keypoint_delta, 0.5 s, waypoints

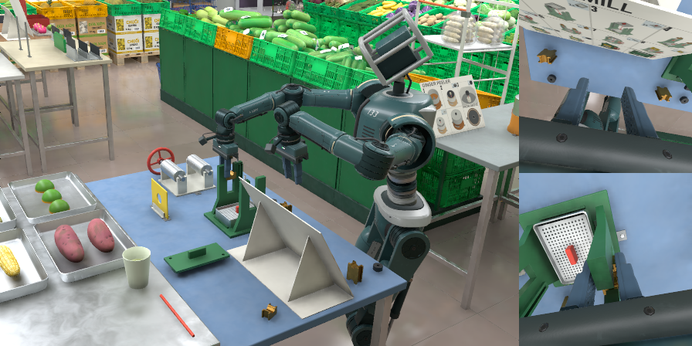R -101 843 1931, -1 100 -1, -53 0 85, 24. L 124 700 1585, 14 99 9, -55 0 84, 42. Base. Camera 1861, 1 40 92, 100 -3 0

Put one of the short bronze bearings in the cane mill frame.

R500541500486500522511500482 L500500500 B500500500
